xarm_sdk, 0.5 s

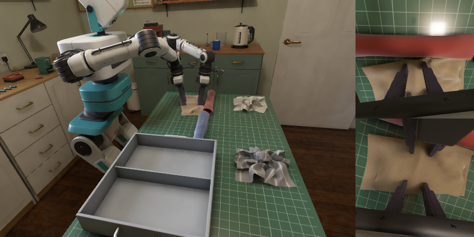R 428 128 19, 17 2 -99, 11 -99 -1, 38. L 520 134 15, -14 -1 -99, 10 -99 0, 35. Base. Camera 589 -904 508, -17 85 -50, 98 17 -5
right.set_servo_cartesian([428.2, 128.0, 19.2, -179.7, -9.8, 6.1])
right.set_gripper_position(252)
left.set_servo_cartesian([520.0, 133.9, 15.2, -179.9, 8.3, 5.9])
left.set_gripper_position(231)
base.move(0.0, 0.0, 0.0)

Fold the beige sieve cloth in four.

right.set_servo_cartesian([409.2, 125.9, 22.6, -179.7, -9.8, 6.1])
left.set_servo_cartesian([520.4, 134.1, 14.2, -179.8, 8.2, 6.0])
base.move(-0.2, 0.0, 0.0)
